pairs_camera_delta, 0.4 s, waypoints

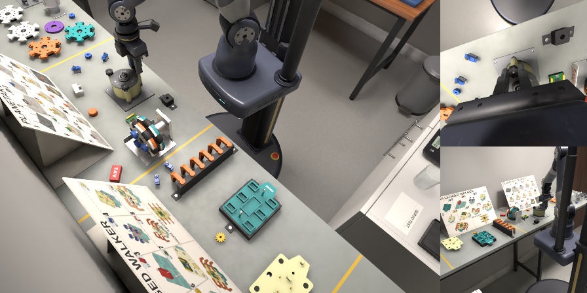R -280 -264 996, -6 53 84, 69 63 -35, 22. Base. Camera 1669, 6 -54 -84

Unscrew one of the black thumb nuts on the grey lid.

position x=+0 y=+0 z=+1 rotation rx=+2.3 ry=-20.7 rz=-32.4 grip=-22 | base forward=+0 left=+0 turn_left=+0.0
